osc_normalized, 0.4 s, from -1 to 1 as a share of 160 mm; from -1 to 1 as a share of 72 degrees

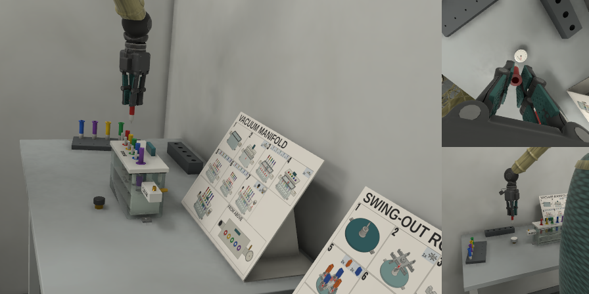R 735 3 228, 1 0 -100, 43 -91 0, 16. Camera 124 -1520 576, 51 82 -28, 86 -50 10

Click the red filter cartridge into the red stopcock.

[-0.273, -0.613, 0.206, 0.000, -0.003, -0.263, 1.00]
